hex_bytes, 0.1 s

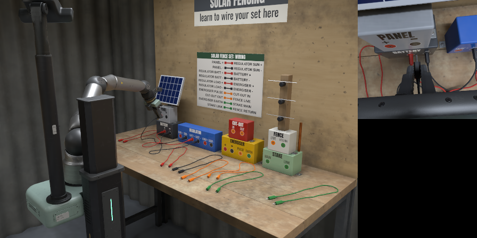R -128 474 2003, 37 87 33, 68 -1 -73, 12. Base. Camera 630, 0 24 97, 100 1 0

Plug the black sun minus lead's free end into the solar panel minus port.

810805820800800800FFF800800800
